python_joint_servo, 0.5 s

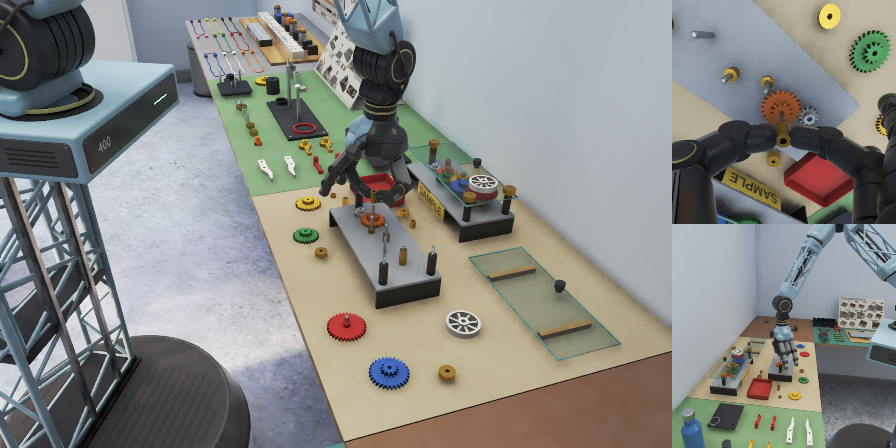R joints 6 44 29 120 -41 29 -102, 581 174 105, -3 2 -100, -91 42 4, 8, tips 0 -18 158, 30 97 176, 0 14 160, -30 97 176. Torso joints 558. Base. Camera 670 -787 666, -14 83 -54, 99 17 0
arm.servo_j([0.110, 0.761, 0.508, 2.086, -0.712, 0.498, -1.775])
arm.gripper.move(0.008)
arm.move_thumb(0.000, -0.018, 0.158)
arm.move_index(0.030, 0.097, 0.176)
arm.move_middle(0.000, 0.014, 0.160)
arm.move_ring(-0.030, 0.097, 0.176)
torso.move(0.558)
base.move(0.000, 0.000, 0.000)

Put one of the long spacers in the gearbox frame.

arm.servo_j([0.122, 0.790, 0.516, 2.072, -0.704, 0.506, -1.792])
arm.gripper.move(0.000)
arm.move_thumb(0.000, -0.013, 0.156)
arm.move_index(0.030, 0.098, 0.176)
arm.move_middle(0.000, 0.006, 0.156)
